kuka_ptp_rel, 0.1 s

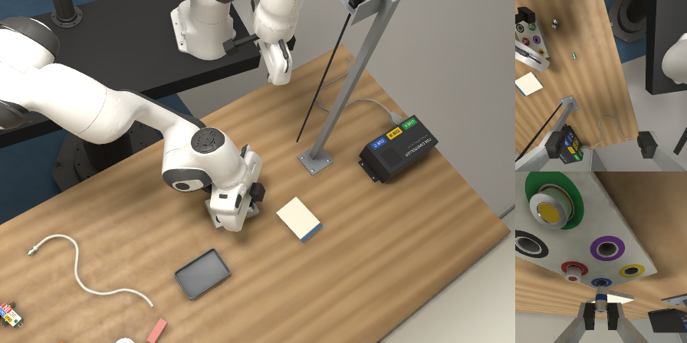R joints 34 62 17 75 -32 20 18, 607 240 54, 30 34 -89, -74 67 0, 13. L joints -3 -42 3 163 3 59 78, 370 362 290, 0 -1 -100, -99 17 -1, 80. Camera 989 -99 1262, -34 29 -90, 43 89 13

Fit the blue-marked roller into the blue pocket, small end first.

R: PTP_REL {A1 0.07, A2 0.31, A3 -0.08, A4 -0.23, A5 -0.01, A6 -0.09, A7 -0.01}
R: GRIP(8.6)
